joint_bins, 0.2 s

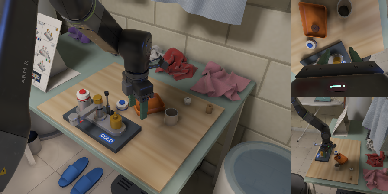R joints -22 46 87 0 46 39, 551 128 107, 0 0 -100, -30 -95 0, 63. Torso joints 484. Base. Camera 119 -284 619, 59 52 -61, 66 -75 1

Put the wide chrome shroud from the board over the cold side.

134 135 118 128 131 92 145 128 128 128 128
